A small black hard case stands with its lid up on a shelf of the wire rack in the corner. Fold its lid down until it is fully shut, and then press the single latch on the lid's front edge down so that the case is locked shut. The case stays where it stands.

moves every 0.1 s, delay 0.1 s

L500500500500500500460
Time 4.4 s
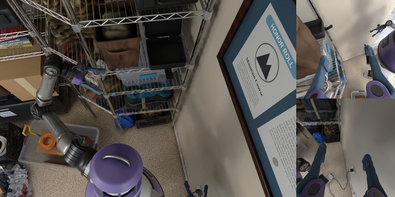C567 R566840264506562579597513482100e499811173 L449730369584554493497491400100e367768350

L506498497500502497460
L514494491499506492460
L523491487499508488464
L529488486500509486500
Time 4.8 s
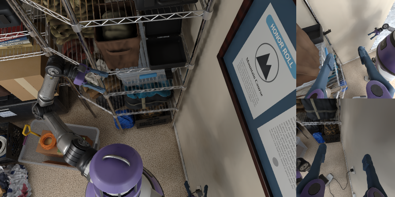C567 R566840264506562579597513482100e499811173 L454728366588547487491490401058e368769350

L535485488501507485500
L540482490502505485500
L544480496504501487500e516492515
L546478504506496491500e520484520
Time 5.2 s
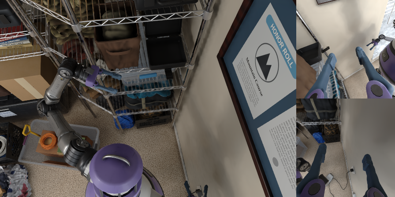C567 R566840264506562579597513482100e499811173 L470721361594528480480496402056e373770354

L542479512508491496500e524480522
L536481518510488501500
L530483520510486504500
L524486521509485506500
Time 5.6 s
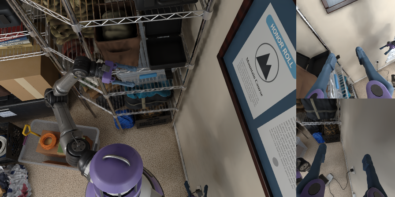C567 R566840264506562579597513482100e499811173 L488712367596527496493510401056e383762364

L519488521509486508500
L516490521509487508500
L515491521509486508500
L513491521509486509500
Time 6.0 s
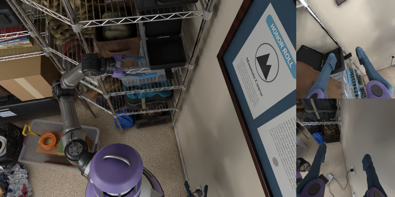C567 R566840264506562579597513482100e499811173 L496707376591537519510523403056e396752371

L512491521509487509500
L511492520509487509500
L509492520509488510500
L508492520509488510500
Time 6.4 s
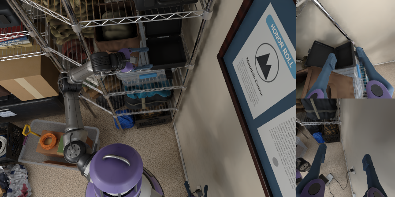C567 R566840264506562579597513482100e499811173 L501704385579545541524539411056e406741373

L508493519508488510500
L508493519508488510500
L508493519509488510500
L507493519509488510500
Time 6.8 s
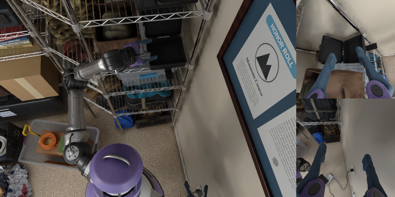C567 R566840264506562579597513482100e499811173 L505700394562550560532554422056e416732373

L506493519508488510500
L506493519508488511500
L506493519508488511500
L505493518508489510500
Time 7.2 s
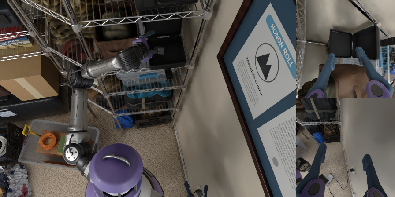C567 R566840264506562579597513482100e499811173 L508697403541550576535568436056e425723371

L505493517508489510500
L504494517508490510500
L503495512506493507500
L501498505e503493497
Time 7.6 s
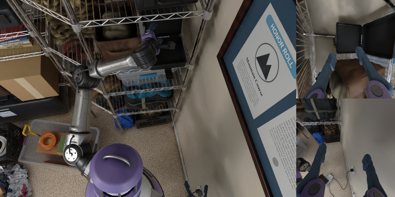C567 R567840264506562579597513482100e499811173 L510694410520546587533580450056e433717368

L499500501501499500500e498494498
L499500500e498497499
hold
hold
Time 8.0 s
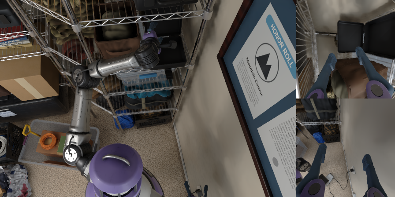C567 R566840264506562579597513482100e499811173 L510694411518545588533581452056e434715367

L501501502
L505503514501499500500
L511506528503497501500
L514508535504496501500
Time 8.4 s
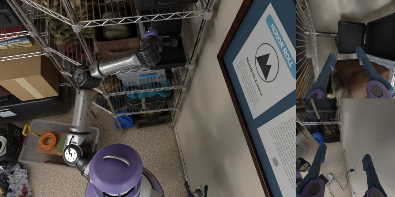C567 R566840264506561579597513482100e499811173 L511695415517544588533582453056e435715367

L514508537504496501500
L512507536504497501500
L511506534505497501500
L511507533505496500500
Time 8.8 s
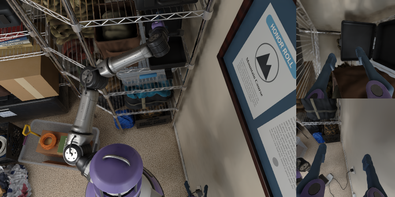C567 R566840264506562579597513482100e499811173 L517698431511539591534585460056e442717367

L510507532504496500500
L508507531504497501500e519500493
L507507530504497501500e519499491
L506506528504497501500
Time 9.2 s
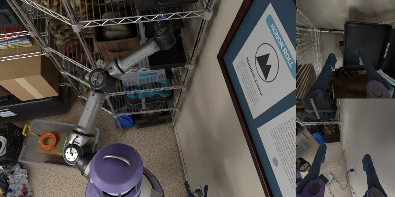C567 R566840264506562579597513482100e499811173 L520701446505534594535587467056e451718364

L505508525503498501500
L504510522502498500500
L502511518502499500500
L502511510
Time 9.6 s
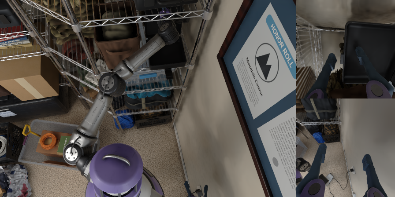C567 R566840264506562579597513482100e499811173 L522705457501530595536589471056e462719360

L501510503
L500506500
hold
L500502500
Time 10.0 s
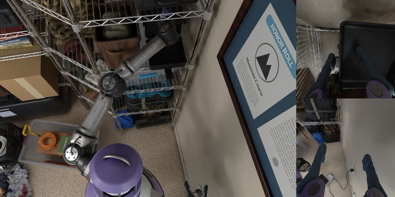C567 R566840264506562579597513482100e499811173 L523708458501529596535589472056e462721360

hold
L500502498e499495500
L501499490498500501500e493493501
L501497480496502503500e487495506
L501497473495503503500e482494507
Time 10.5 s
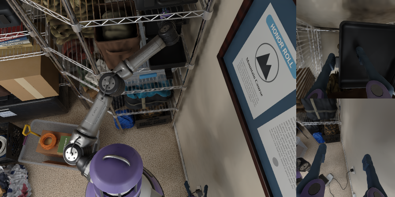C567 R567840264506562579597513482100e499811173 L523708456501530595535589472056e461719360

L501498471495503503500
L501500470495503504500
L501502471495503504500
L501503472495503503500
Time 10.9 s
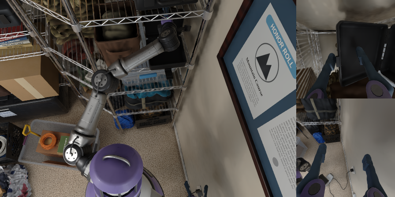C567 R567840264506562579597514482100e499811173 L524707444504537593528589464056e453717363

L501504472495503503500
L501503472495503504500
L501503473496503504500
L501503473496503503500
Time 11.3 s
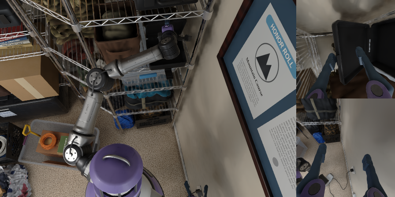C567 R566840264506562579597513482100e499811173 L524708431506543590521587456056e449715364

L501506474496503503500
L502511477497502504500
L504516480497500504500
L504520483496500505500
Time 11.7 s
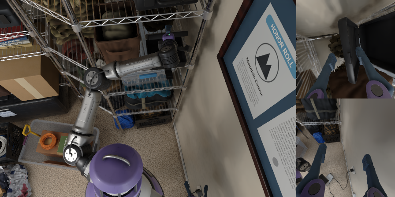C567 R566840264506562579597513482100e499811173 L525711419507548587514586451056e447714364

L504523485496501505500
L503524488497500504500
L502525490497500504500
L502526492497501505500
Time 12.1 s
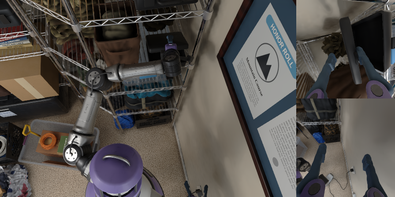C567 R566840264506562579597513482100e499811173 L526721413504553585509584447056e448717365

L502525494497501504500
L502523494497500503500
L501519494498500503500
L502513492
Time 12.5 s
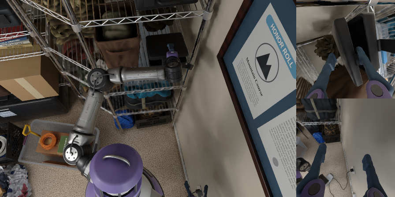C567 R566840264506562579597513482100e499811173 L527732409501557582503582443056e449721366

L502507490
L501507491
L501510492
L501509492
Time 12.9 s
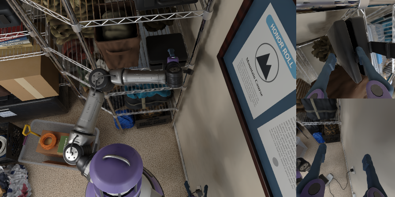C567 R566840264506562579597513482100e499811173 L528736406501557582501582443056e450722367

L501505488
L502500480501500501500e503489495
L503497473503501502500e504478490
L503497469505501503500e505475487
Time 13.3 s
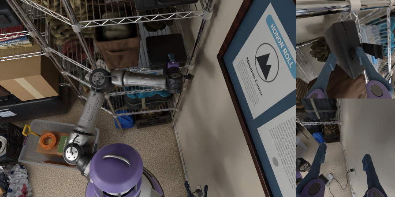C567 R566840264506562579597513482100e499811173 L529739400500557582501582443056e450721366

L502502468506500503500e508476485
L501513473506500504500e509479485
L499521480506500504500e509483486
L499515490504500502500e506488490
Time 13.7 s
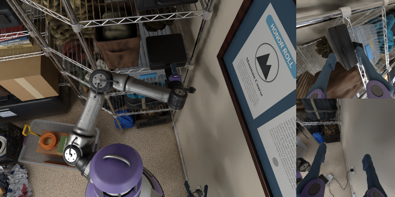C567 R566840264506562579597513482100e499811173 L530741386499549587496587451056e453711360

L500505497e502492494
hold
L500500500
hold
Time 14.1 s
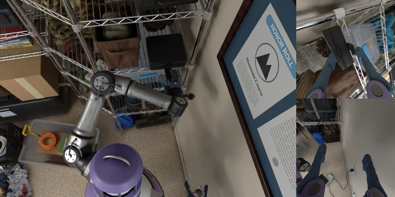C567 R566840264506562579597513482100e499811173 L529745384498545589494589455056e455707357

hold
L499510501501500501500e503498497
L499519503502499501500e505497495
L499521508503499502500e505501498
L498517514504499502500
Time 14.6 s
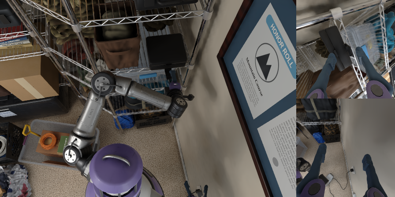C567 R566840264506562579597513482100e499811173 L529749384497544590494590456056e456706356

L497505516503499502500
L498491515501499502500
L499483508496499501500
L500480503490499500500
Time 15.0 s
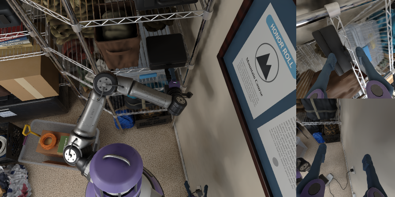C567 R566840264506562579597513482100e499811173 L528751391494540591492591459056e456707356

L500480504486499500500
L500483507483498501500
L499486509483498501500
L499488509483498502500
